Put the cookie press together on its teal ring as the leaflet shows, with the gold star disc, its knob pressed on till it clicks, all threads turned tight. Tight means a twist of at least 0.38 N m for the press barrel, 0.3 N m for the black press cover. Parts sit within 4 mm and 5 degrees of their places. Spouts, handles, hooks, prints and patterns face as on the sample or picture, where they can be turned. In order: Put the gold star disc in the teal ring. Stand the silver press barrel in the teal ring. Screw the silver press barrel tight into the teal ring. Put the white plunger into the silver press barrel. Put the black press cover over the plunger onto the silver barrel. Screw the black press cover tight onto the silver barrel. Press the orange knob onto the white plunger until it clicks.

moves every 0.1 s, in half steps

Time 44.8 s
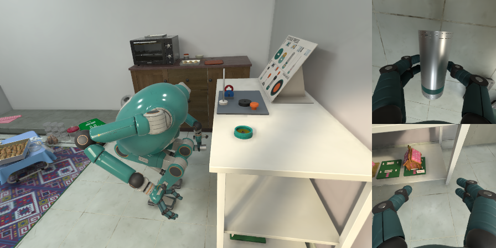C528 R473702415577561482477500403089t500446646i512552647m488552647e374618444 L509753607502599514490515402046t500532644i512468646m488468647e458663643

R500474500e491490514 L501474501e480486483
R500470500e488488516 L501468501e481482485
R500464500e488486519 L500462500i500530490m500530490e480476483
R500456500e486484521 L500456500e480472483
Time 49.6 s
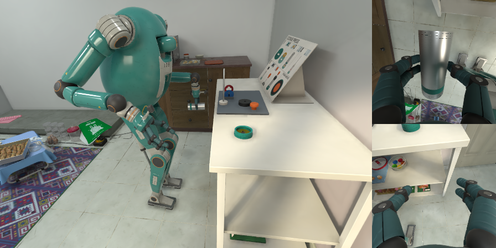C528 R473605415577562482477500403089t500446646i512552647m488552647e363562462 L509656608502599515489515402046t500532644i512468646m488468646e436587613

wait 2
B500499500
B500497500
B500493501
B500489502
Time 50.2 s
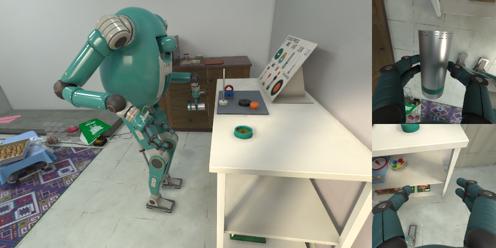C528 R472605414577561482477500403089t500446646i512552647m488552647e362562460 L508656606502599514489515402046t500532644i512468646m488468646e435587612

B499486502
B499483502
B499479502
B499476502
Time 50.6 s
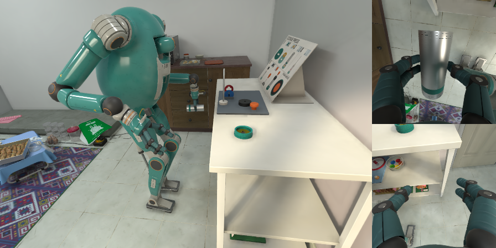C528 R471605407577561483478500402089t500446646i512552647m488552647e361563453 L506656600502599514490515402046t500532644i512468646m488468646e433587605

B499474503
B499472503
B499470504
B499468504
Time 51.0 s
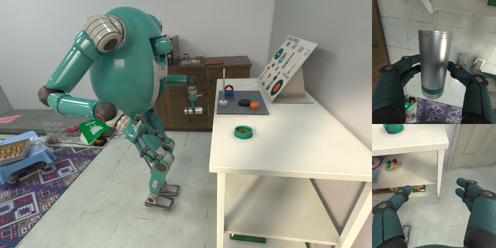C528 R469605396577561483479500402089t500446646i512552647m488552647e358563440 L502656588502599515491515401046t500532644i512468646m488468646e428587593

B498466504
B498464504
B499463504
B499462504
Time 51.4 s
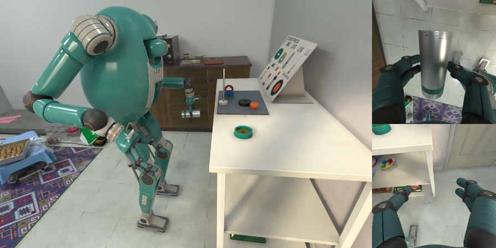C528 R466605381577561484480500402089t500446646i512552647m488552647e355562424 L497656574502599515492515401046t500532644i512468646m488468646e423587577

B498462504
B498462505
B499462505
B499462504
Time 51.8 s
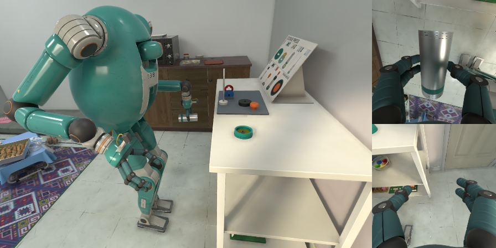C528 R463605365578561485482500402089t500446646i512552647m488552647e351562407 L491656559502599515494515401046t500532644i512468646m488468646e418587561

B498462504
B498464504
B499465504
B499467504
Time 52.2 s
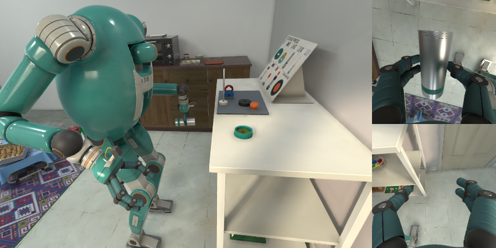C528 R461605350578561486483500401089t500446646i512552647m488552647e348562390 L486656544501599515495515401046t500532644i512468646m488468646e413587545

B499469504
B499471503
B499473503
B499475503
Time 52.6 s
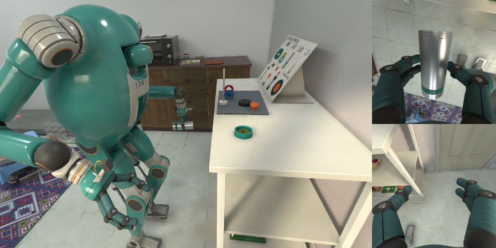C528 R459605337578561487484500401089t500446646i512552647m488552647e346562376 L483656532501599515496515401046t500532644i512468646m488468646e409587532

B499478503
B499482502
B499485502
B499488501
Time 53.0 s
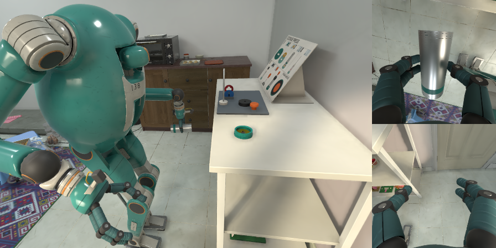C528 R458605329578561488485500401089t500446646i512552647m488552647e345562367 L480656524501599515497515401046t500532644i512468646m488468646e407587524

B500491501
B500494501
hold
hold
